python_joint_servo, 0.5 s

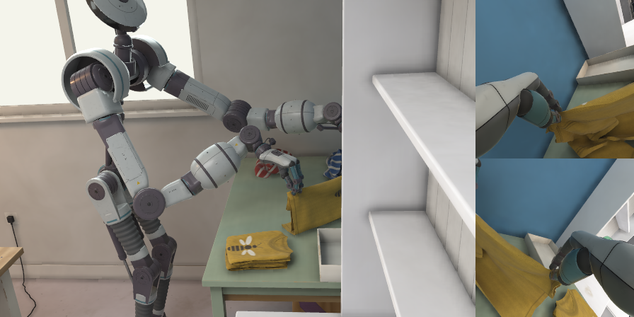R joints 33 13 -30 106 -29 -88 56, 735 -149 950, 32 -20 -93, 78 -49 38, 0, tips 21 51 154, 29 69 155, 5 63 154. L joints 63 11 -23 51 56 -51 -37, 972 94 953, 23 -20 -95, -74 60 -31, 0, tips 23 -47 154, 32 -65 156, 6 -60 153. Torso joints 550. Base. Camera 997 -1744 1685, -26 90 -35, 96 26 -7
right.servo_j([0.582, 0.221, -0.527, 1.846, -0.506, -1.527, 0.979])
right.gripper.move(0.000)
right.move_thumb(0.021, 0.051, 0.154)
right.move_index(0.029, 0.069, 0.155)
right.move_middle(0.005, 0.063, 0.154)
left.servo_j([1.102, 0.195, -0.409, 0.892, 0.976, -0.898, -0.649])
left.gripper.move(0.000)
left.move_thumb(0.023, -0.047, 0.154)
left.move_index(0.032, -0.065, 0.156)
left.move_middle(0.006, -0.060, 0.153)
torso.move(0.550)
base.move(0.000, 0.000, 0.000)

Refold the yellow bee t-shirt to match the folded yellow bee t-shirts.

right.servo_j([0.574, 0.205, -0.539, 1.819, -0.527, -1.554, 1.015])
right.move_thumb(0.025, 0.083, 0.139)
right.move_index(0.029, 0.048, 0.145)
right.move_middle(0.006, 0.054, 0.149)
left.servo_j([1.087, 0.196, -0.402, 0.872, 1.006, -0.889, -0.704])
left.move_thumb(0.025, -0.082, 0.140)
left.move_index(0.028, -0.042, 0.145)
left.move_middle(0.007, -0.054, 0.149)
